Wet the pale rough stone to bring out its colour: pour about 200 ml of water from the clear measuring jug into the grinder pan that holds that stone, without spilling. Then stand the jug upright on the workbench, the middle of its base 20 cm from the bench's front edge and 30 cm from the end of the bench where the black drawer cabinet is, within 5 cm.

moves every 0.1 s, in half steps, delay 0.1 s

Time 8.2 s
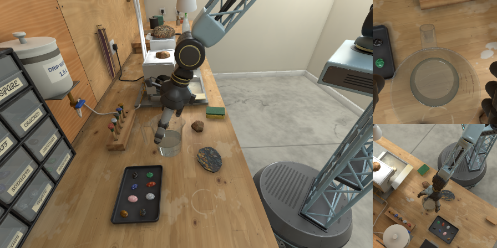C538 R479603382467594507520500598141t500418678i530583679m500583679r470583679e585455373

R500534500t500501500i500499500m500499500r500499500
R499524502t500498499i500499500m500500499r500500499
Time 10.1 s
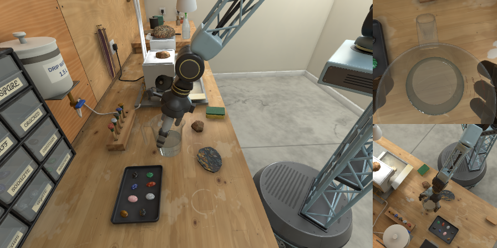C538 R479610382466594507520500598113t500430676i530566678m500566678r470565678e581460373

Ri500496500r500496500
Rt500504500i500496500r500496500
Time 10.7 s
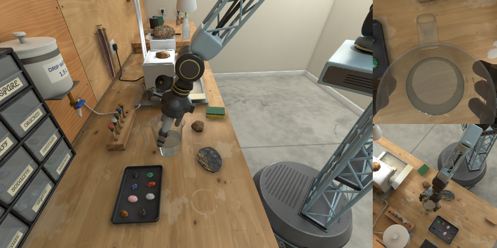C538 R479610382466594507520500598111t500433676i530559678m500568678r470564678e581460373

Ri500496500
Rt500507500i500498500m500498500r500498500
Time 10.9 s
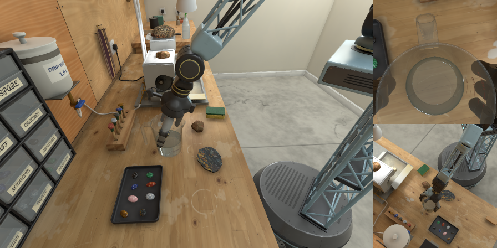C538 R479610382466594507520500598112t500432676i530558678m500568678r470564678e581460373

Rt500517500i500494500m500493500r500493500
Rt500526499i500490499m500488500r500488500
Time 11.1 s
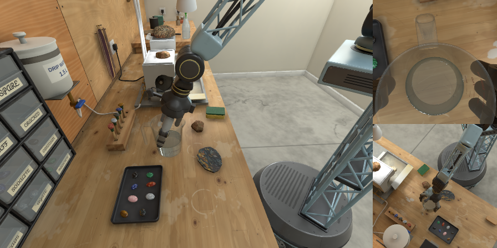C538 R479610382466594507520500598111t500432676i530557678m500568678r470563678e581460373

Rt500524499i500488499m500488501r500488500
Rt500524499i500486499m500487501r500486500
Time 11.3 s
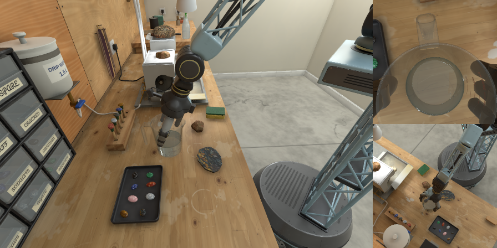C538 R479610382466594507520500598106t500436676i530557678m500566678r470562678e581460373

R502494501m500486501
R501488503
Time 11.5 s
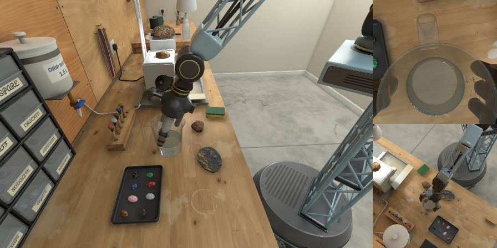C538 R479610382466594507520500598106t500437676i530557678m500566678r470562678e581460373

R502472505
R503456510
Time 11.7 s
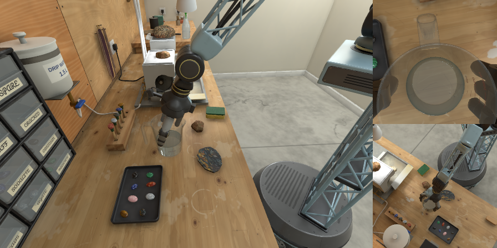C538 R479609382467594507520500598106t500437676i530557678m500566678r470562678e582459373

R507444515
R508442520
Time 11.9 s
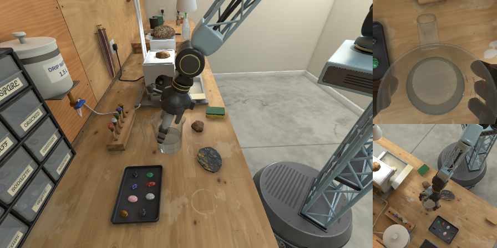C538 R479606383466594507520500598106t500437676i530557678m500566678r470562678e583457374

R506454519
R506470513
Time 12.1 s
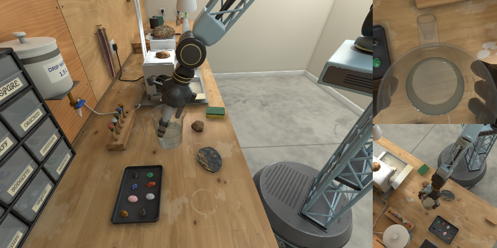C538 R480600385466594507520500598106t500437676i530557678m500566678r470562678e586453375

R502486505
hold
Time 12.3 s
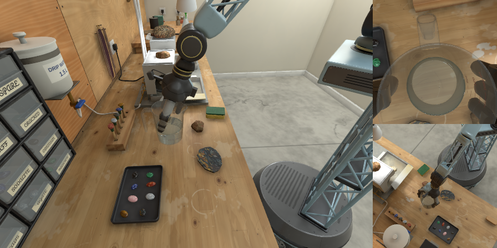C538 R480596387466594507520500598106t500437676i530557678m500566678r470562678e587450377

R502496501
hold
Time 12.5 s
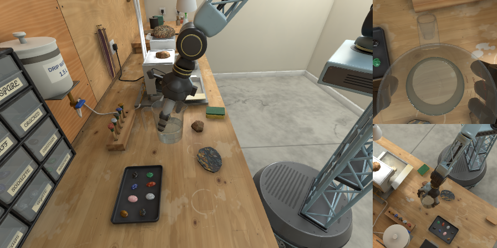C538 R480597387466594507520500598106t500437676i530557678m500566678r470562678e587451377

hold
hold
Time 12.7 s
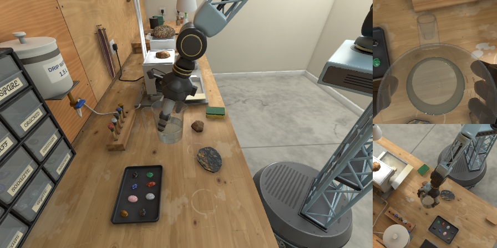C538 R480596387466594507520500598106t500437676i530557678m500566678r470562678e587450377

R503496503500498500500
R507494511499494502500
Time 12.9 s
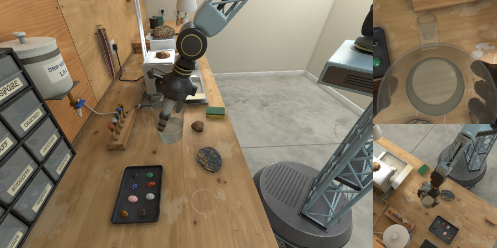C538 R480596387466594507520500598106t500437676i530557678m500566678r470562678e587450377

R511490521498490506500
R516488532497484507500
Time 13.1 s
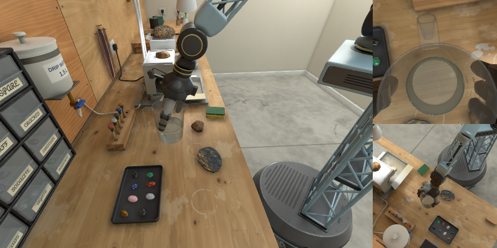C538 R481596387466594506518500598106t500437676i530557678m500566678r470562678e587450378

R518488537497480509500
R519488539495480509500
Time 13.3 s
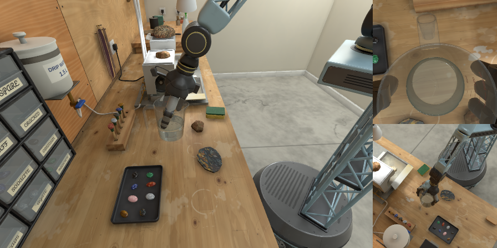C538 R483595392462592502511502599106t500437676i530557678m500566678r470562678e587444389

R518488537495480509500
R515488533497482507500e501478588
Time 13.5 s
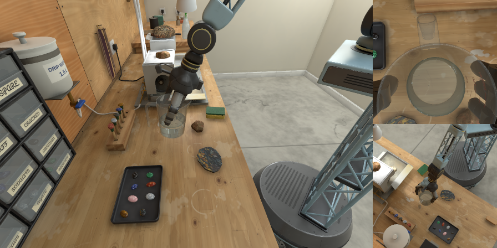C538 R485595396459591498503504600106t500437676i530557678m500566678r470562678e587441401

R515490529497484507500e502484582
R514490526495484507500e501486588
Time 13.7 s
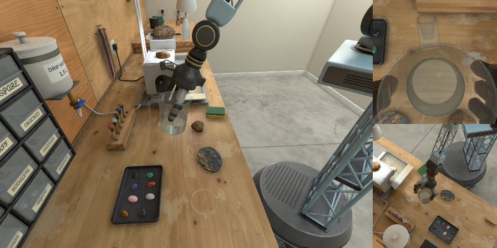C538 R486594399456590495496504600106t500437676i530557678m500566678r470562678e587439409

R515490529496484505500e501490594
R514490531496484505500e502494597
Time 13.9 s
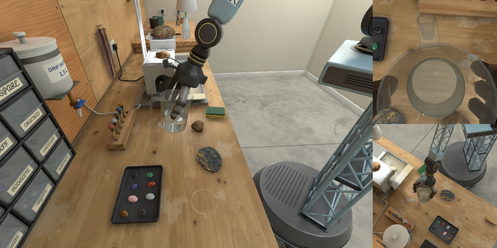C538 R488593402454589491490505599106t500437676i530557678m500566678r470562678e587438418

R514488526495484507500
R514490526497486507500
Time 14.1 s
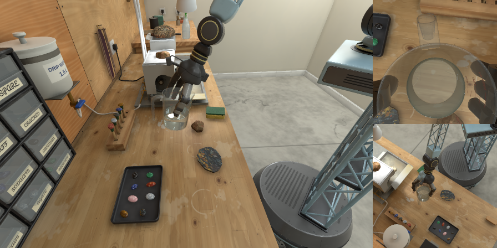C538 R488593404454588488486506599106t500437676i530557678m500566678r470562678e588438423

R513490528497486507500
R515492527495484507500
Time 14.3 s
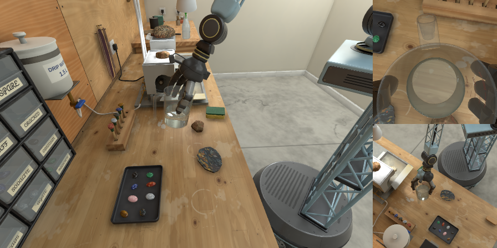C538 R490592407451586485479505598106t500437676i530557678m500566678r470562678e589438437

R515490529495484507500
R514490531495484507500
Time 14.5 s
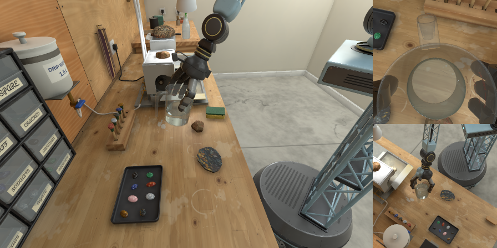C538 R492591410450585481473506596106t500437676i530557678m500566678r470562678e591439448

R515492529495484507500
R514492531495484507500
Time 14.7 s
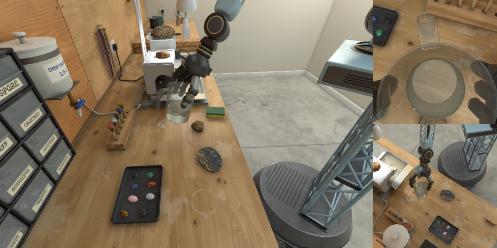C538 R493590413449583477467506594106t500437676i530557678m500566678r470562678e593440458

R515492533495482507500
R516492532495482509500
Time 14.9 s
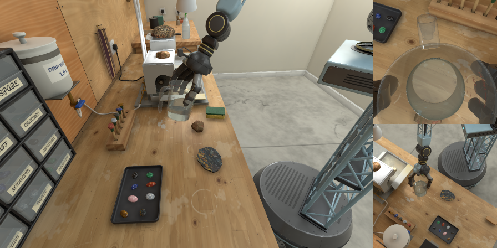C538 R494590416449582473461506592106t500437676i530557678m500566678r470562678e595443468

R515492533493482508500
R516494536493482508500
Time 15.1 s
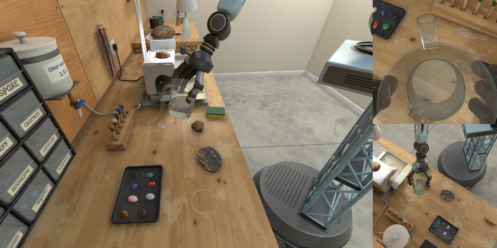C538 R496589419448580470457506590106t500437676i530557678m500566678r470562678e597444473

R517494540490482509500
R517496540490482509500
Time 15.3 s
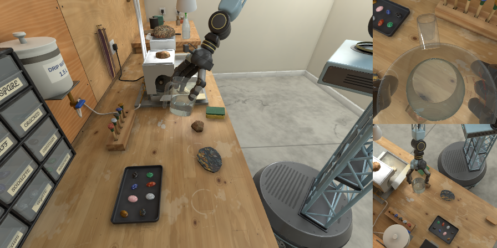C538 R498589423448577463449507586106t500437676i530557678m500566678r470562678e603451490

R517496545488482510500
R519496546486482510500
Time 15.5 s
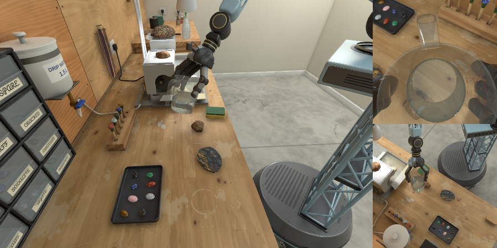C538 R499588428449574457443508582106t500437676i530557678m500566678r470562678e609458502

R521498553485480511500e566592614
R525498558482476513500e574600611
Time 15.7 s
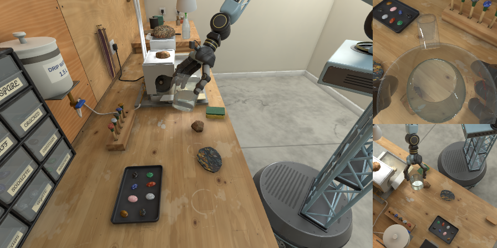C538 R502588433449570450437509577106t500437676i530557678m500566678r470562678e616467513

R527500564480474514500e576606601
R524498567480474514500
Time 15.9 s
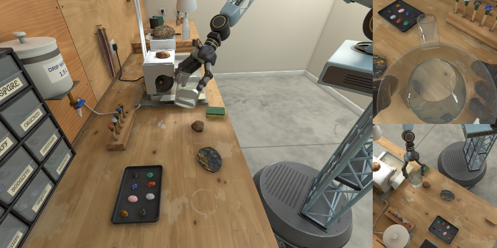C538 R504588437450566444432510572106t500437676i530557678m500566678r470562678e620472519

R521500563481472512500
R516502559481470510500
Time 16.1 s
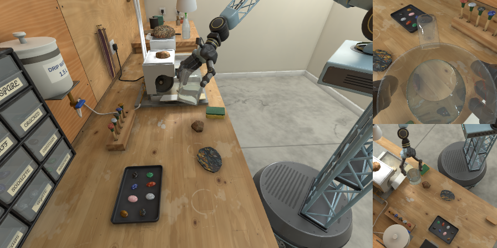C538 R507588446454558433423511562106t500437676i530557678m500566678r470562678e630488531

R513504556483470506500
R508502552485468505500
